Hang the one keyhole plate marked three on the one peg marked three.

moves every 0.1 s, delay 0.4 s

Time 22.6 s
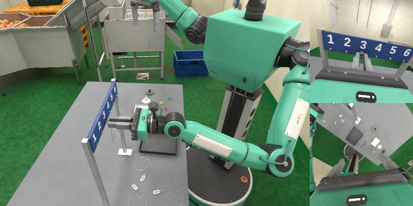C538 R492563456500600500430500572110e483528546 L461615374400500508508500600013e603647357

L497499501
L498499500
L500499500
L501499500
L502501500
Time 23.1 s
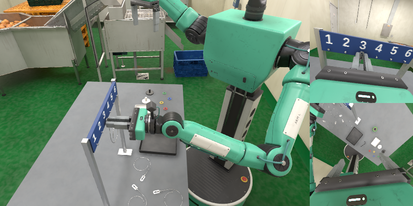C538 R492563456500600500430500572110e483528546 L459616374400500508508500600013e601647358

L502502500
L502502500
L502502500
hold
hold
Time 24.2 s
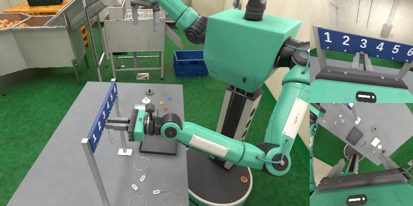C538 R492563456500600500430500572110e483528546 L458617374400500508508500600013e601647359

L503499500
L506499500
L513499500
L521499499
L530498498
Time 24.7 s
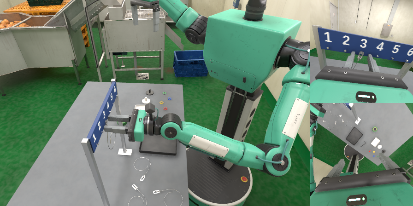C538 R492563456500600500430500572110e483528546 L458617374400500508508500600040e601647359

L538498498
L540499498e533506490
L537499498
L528499498
L519499500
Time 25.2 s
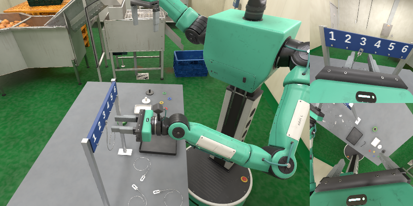C538 R492563456500600500430500572110e483528546 L468617373400500507507500600040e612651357

L510499500
L505499500
hold
hold
hold
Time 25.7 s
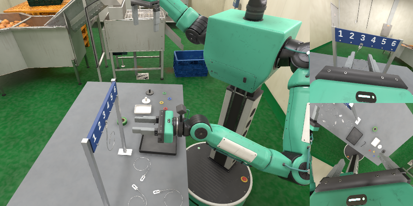C538 R492563456500600500430500572110e483528546 L483617372400500508508500600040e623653354

hold
hold
hold
hold
hold
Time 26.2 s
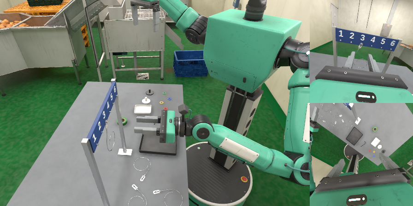C538 R492563455500600500430500572110e483528546 L483617372400500508508500600040e623653354

hold
hold
hold
hold
hold
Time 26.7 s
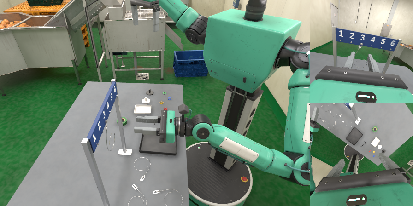C538 R492563456500600500430500572110e483528546 L483617372400500508508500600040e623653354

done
